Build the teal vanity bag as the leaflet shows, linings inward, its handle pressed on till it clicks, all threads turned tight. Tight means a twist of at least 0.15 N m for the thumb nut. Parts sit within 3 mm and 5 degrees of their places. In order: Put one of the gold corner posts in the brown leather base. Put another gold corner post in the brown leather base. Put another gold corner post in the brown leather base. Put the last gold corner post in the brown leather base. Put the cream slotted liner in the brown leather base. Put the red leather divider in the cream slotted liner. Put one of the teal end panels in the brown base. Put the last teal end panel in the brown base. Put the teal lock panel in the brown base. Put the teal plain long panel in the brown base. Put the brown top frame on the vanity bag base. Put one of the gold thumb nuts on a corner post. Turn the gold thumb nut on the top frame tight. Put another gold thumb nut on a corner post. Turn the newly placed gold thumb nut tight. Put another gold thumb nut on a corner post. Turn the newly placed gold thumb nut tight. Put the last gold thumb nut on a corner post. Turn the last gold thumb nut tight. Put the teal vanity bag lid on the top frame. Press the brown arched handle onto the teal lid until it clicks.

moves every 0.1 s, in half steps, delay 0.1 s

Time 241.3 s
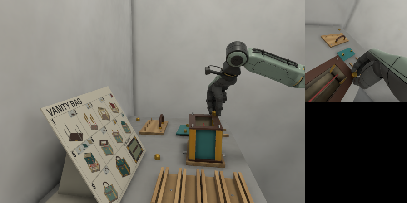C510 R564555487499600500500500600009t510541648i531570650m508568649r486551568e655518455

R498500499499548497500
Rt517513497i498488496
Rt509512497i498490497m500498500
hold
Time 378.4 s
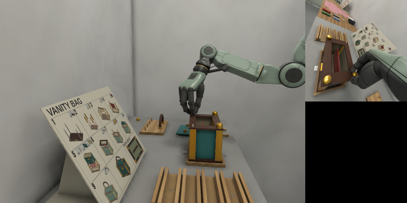C510 R541555491501600500420500440011t519540649i532569650m508570649r487549572e638518484

R500498500502570500500
R500500500502568500500r500501497
R500500500502566500500
R500498500500566500500
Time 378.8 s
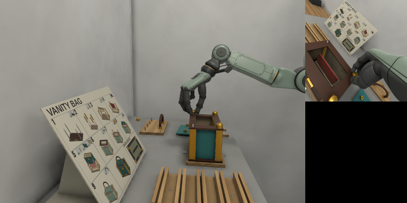C510 R541555491501600500400501496011t519539649i532569650m508570649r487550568e650523476

R498498500500564500500r500501499
R498500500502564500500
R500498500502564500500
R500498500500566500500
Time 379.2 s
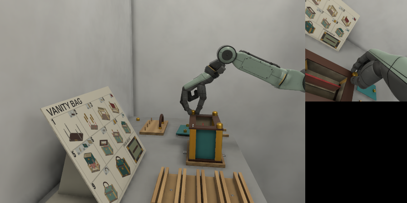C510 R541555491500600500410500544011t519539649i532569650m508570649r486551567e652523472

R500498500500568500500
R500498500500568500500
R500498500500570498500
R498498500500574498500
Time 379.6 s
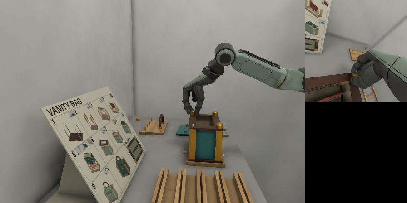C510 R541555491499600499439500579011t519539649i532569650m508570649r486551567e648522469

R498498500500578498500
R500498500500582498500
R500498500500582498500
R500498500500570498500t504517494m500494497
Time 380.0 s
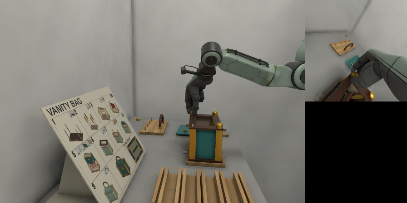C510 R541555491499600500496500600011t519539649i532568650m508570649r486551567e634517466

R500498500499538498500
hold
Rt504515496
Rt503512497i498493497m500495498
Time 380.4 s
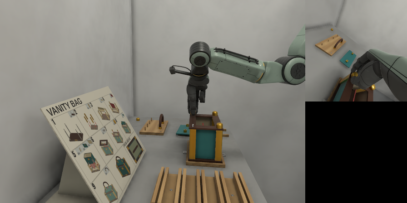C510 R541555491500600500520500598011t519539648i532568650m508570649r486551567e624512465

Rt502507498i498496498m500497499
R500498500500498500500t500502500i500499500m500499500
R500498500500494500500t500500499i500500501m500501500
R500498500500492500500i500501500
R500500500500492500500t500500499m500501499
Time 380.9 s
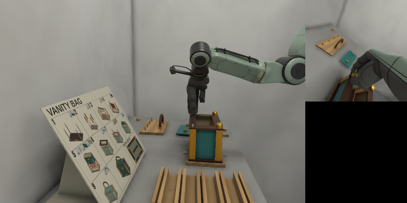C510 R541555491500600500518500598013t519538649i532570651m508571650r486551567e625513465

R500500500500490500500t500499500i500501499m500501499
R500500500500476500500t500496500i500504499m500504499
R502500500500448500500t500493500i500510499m500508500r500498505
R502500500500426500500t500495500i499509500m500508500r500499506
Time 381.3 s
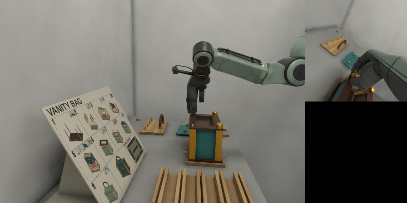C510 R541555491500600500506500600017t519536648i532571650m508574649r486551567e628514466

R502500500500420500500t501498501i499505501m500504501r500499506
R502500500500420502500t501502500r500499507
R502500500500424502500i500499500m500499500r500499506
R500500500500430500500t500501500m500499500r500499505
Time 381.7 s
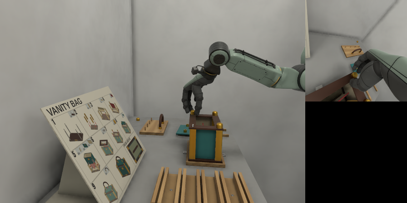C510 R541555491501600500444500583029t519532649i531580651m508580650r487549576e646522469

R500500500498432500500
R502502500498434501500
R500502500500434502500
R500502500500434502500
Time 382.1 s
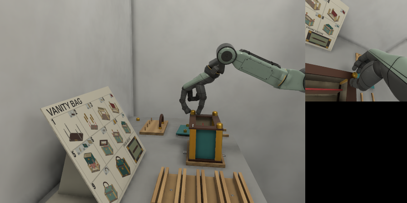C510 R541555491501600500413501549027t520533649i531579650m508580650r487548580e651523471

R500500502498436501500
R500500502498436500500
R500500500498436500500
R500500500498434500500
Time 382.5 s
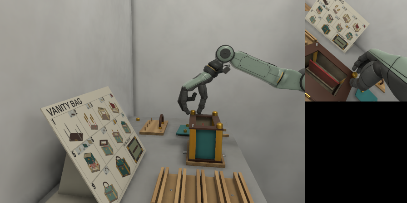C510 R541555491500600501400500501027t519533649i531579650m508580650r487548580e651523475

R500500500498432500500
R500500502500428500500
R500500502500424500500
R500500500499422498500
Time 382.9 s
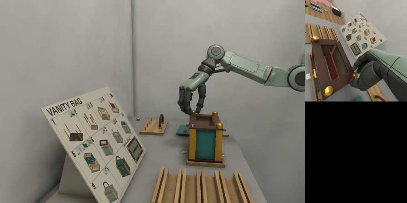C510 R541555491500600501413500450027t519533649i531579650m508580650r487548580e643520481

R500500500499418498500
R500500500499414498500
R502498500499426498500
R502498500500460498500
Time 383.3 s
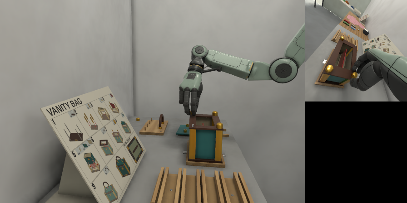C510 R541555491499600500466500406027t519533649i531579650m508580650r487548580e624510490

hold
hold
hold
Rt500503500i500497500m500497500
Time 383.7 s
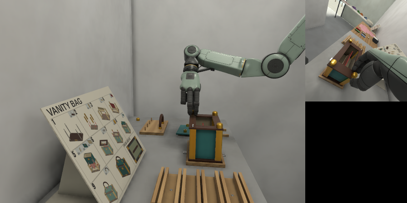C510 R541555491500600501476501403027t519533649i531579650m508580650r487548580e623509490

R498500500t500505500i500495500m500495500
Ri500495500m500495500
Rt500504500i500494500m500495500
Rt500499500i500494500m500495500
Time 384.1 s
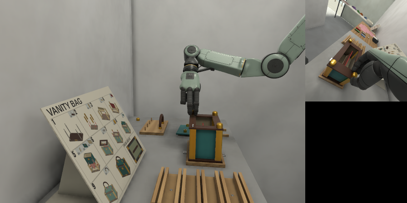C510 R541555491500600501476501403019t520536649i531574650m508575650r487548580e622509490

Rt500499500i500494500m500495500
Ri499499500m500498500
Rt501507499i499497499m500498499r500500499
Rt501514496i498495497m499496497r500500497
